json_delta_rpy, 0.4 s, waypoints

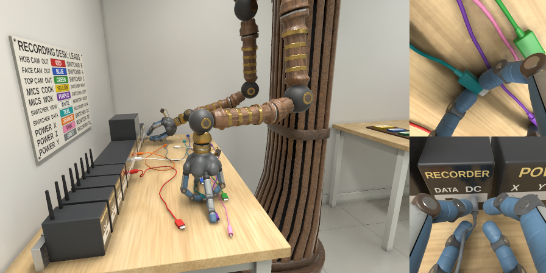R 662 -401 59, 91 -5 -42, -33 -69 -64, 27, tips 0 -23 179, 23 0 179, 0 24 179, -24 0 178. L 435 398 5, 0 -1 -100, -100 -7 0, 13, tips 0 16 162, 136 0 166, -1 -16 162, -134 0 168. Base. Camera 535 1171 436, -14 -96 -25, -99 15 -3

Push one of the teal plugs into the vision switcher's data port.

{"right": {"position": {"x": -1.2, "y": 0.4, "z": 0.4}, "rotation": {"roll": 0.0, "pitch": 0.0, "yaw": 0.1}, "thumb": {"thumb_x": 0.0, "thumb_y": 0.1, "thumb_z": 0.0}, "index": {"index_x": -0.1, "index_y": 0.0, "index_z": -0.5}, "middle": {"middle_x": -0.1, "middle_y": 0.8, "middle_z": 0.3}, "ring": {"ring_x": 2.9, "ring_y": 0.0, "ring_z": -1.0}}, "left": {"position": {"x": -0.8, "y": 1.3, "z": 19.4}, "rotation": {"roll": 0.7, "pitch": 0.1, "yaw": 0.1}, "grip": 0.00, "thumb": {"thumb_x": 0.0, "thumb_y": -3.3, "thumb_z": -1.5}, "index": {"index_x": -6.7, "index_y": -0.6, "index_z": 4.8}, "middle": {"middle_x": 0.9, "middle_y": 5.3, "middle_z": -3.4}, "ring": {"ring_x": 4.1, "ring_y": -0.2, "ring_z": 2.8}}, "base": {"forward": 0.0, "left": 0.1, "turn_left": 0.0}}
